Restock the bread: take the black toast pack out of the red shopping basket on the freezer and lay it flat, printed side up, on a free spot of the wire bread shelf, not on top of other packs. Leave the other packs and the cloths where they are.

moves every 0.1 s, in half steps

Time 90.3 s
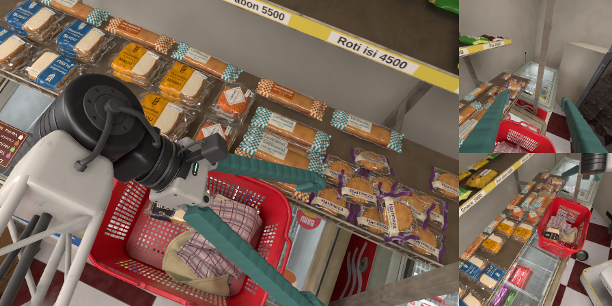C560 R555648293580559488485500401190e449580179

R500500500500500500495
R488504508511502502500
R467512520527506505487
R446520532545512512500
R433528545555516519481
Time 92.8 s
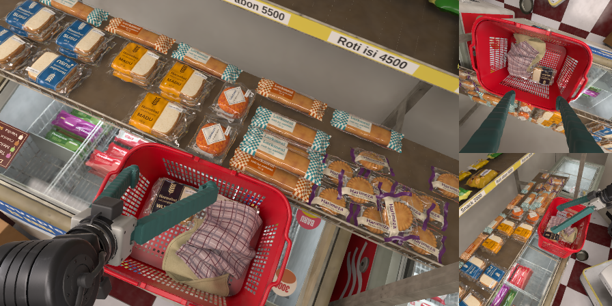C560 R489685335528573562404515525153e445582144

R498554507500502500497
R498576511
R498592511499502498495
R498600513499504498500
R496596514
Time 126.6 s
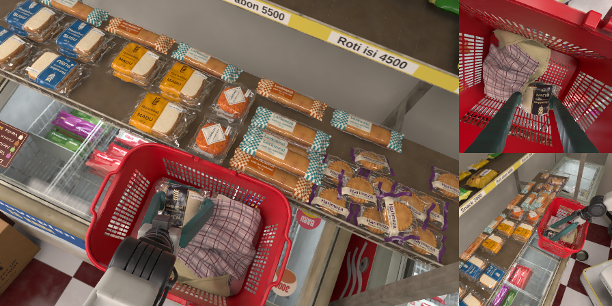C560 R497734343515580558401507516102e450580177

R500500500500500500490
R503500501500500500490
hold
hold
hold
R500498500
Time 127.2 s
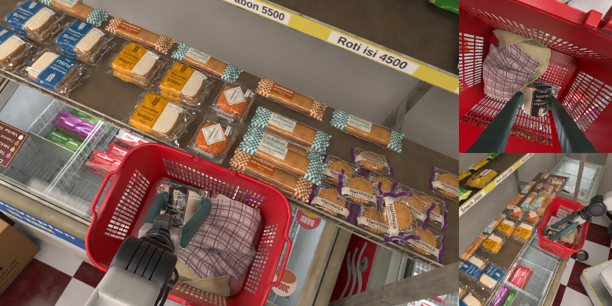C560 R497734343514580558401507515090e450580178

R498486501
R494474502
R492466503
R493460505
R495450504
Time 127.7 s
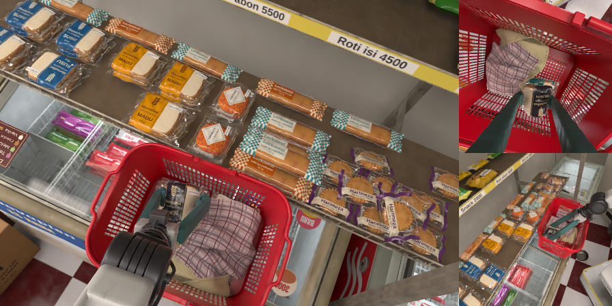C560 R496727343515580558401507516089e449580174

R494442502
R494440502
R496450501
R498472501
hold
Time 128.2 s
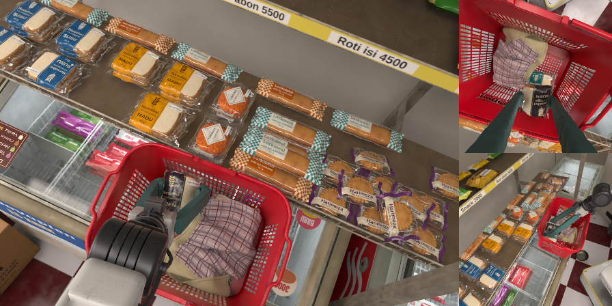C560 R494714344515580558401507516089e447580168

hold
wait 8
R500500500
hold
hold
hold
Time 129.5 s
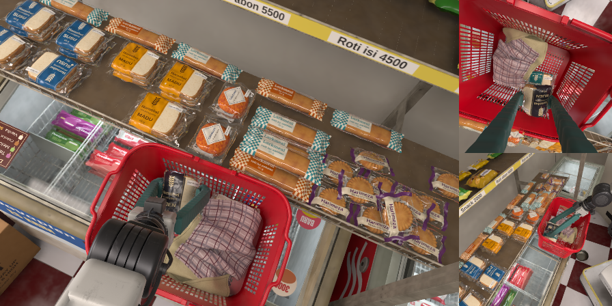C560 R494715344515580558401507515089e447580168

R497476497500502500500
R494448494
R492422488498502501500
R492412488496504501500
R489402487497504503500
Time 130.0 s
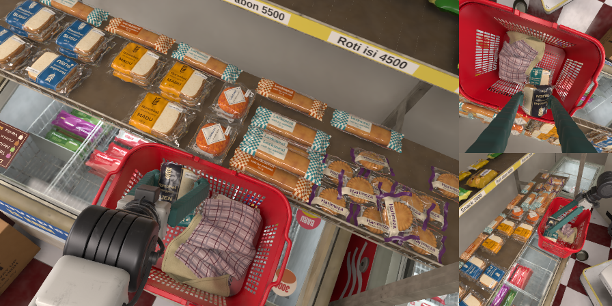C560 R492697342516581557402507518089e445581161

R488398491497504503500
R478404510495506504500
R464420536495508504500
R455452565495508504500
R448478582495506504500
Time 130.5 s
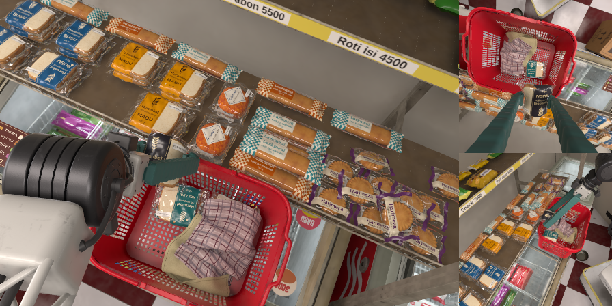C560 R484677350517584551403505525089e447580166

R446498593495506504500
R446500593498506505500
R446504593498504505500
R447502591498504505500
R448502593498504505500
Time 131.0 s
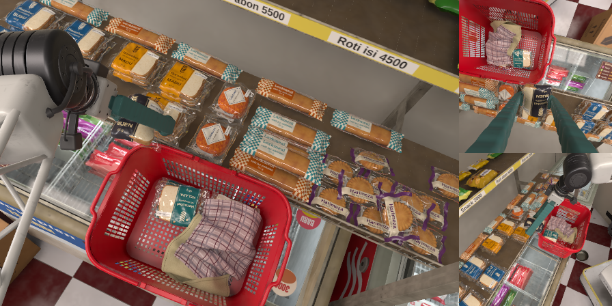C560 R469677375518587545405504530089e449582195

R448502593498506507500
R448502593496506508500
R449502590496504506500
R447502591498504505500
R447502591499504504500
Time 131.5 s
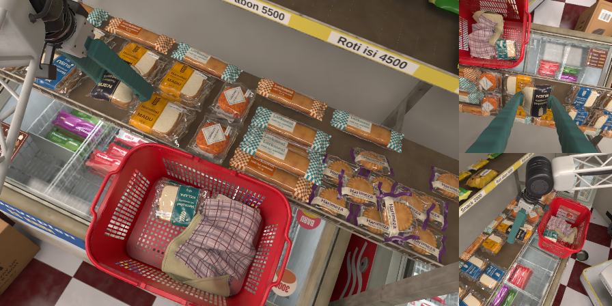C560 R455678400516591539407501536089e445589227

R447506591499504504500
R448516586499504504500
R459542570501504502500
R468566547501504502500
R483580523503504501500
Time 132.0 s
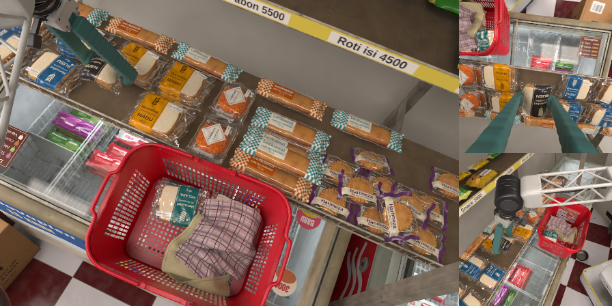C560 R443689418516592536408500540089e440599251

R496584506
R499576496
R499564498
R499550498500500500500
R501538497
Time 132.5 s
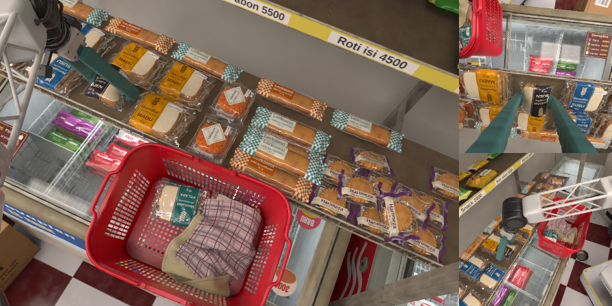C560 R443707418517591537409500541089e439599251

R500530500
R502524499
R499514498
R499502498
hold
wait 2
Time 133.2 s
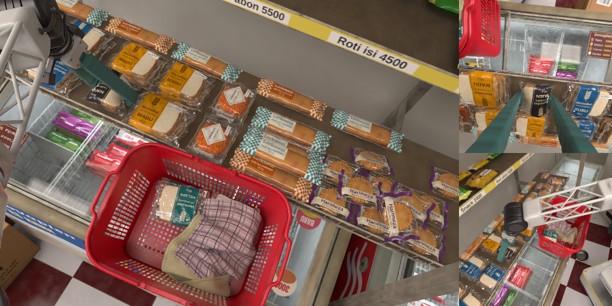C560 R443711418516592537409500541089e439600252

R500500500500500500540
R500500500500500500540
R500498500500500500540
R502498499500500500540
R502498499500500500540
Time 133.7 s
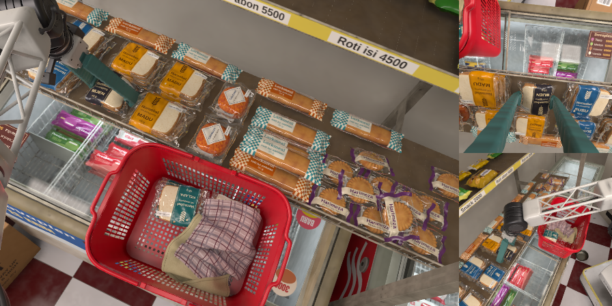C560 R443711418517592537409500541108e439600252

R499498498500500500536
R499498498
hold
hold
hold
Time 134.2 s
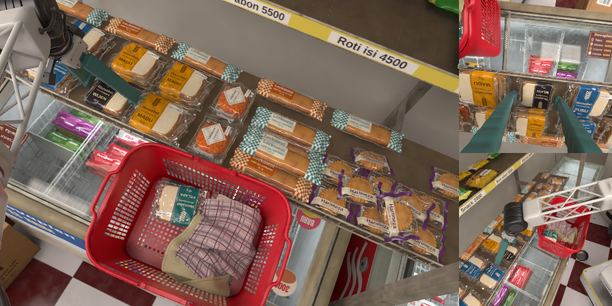C560 R443711418517592537409500541140e439600252

R500494500
R500478500
R500462500
R501450497
R502440499
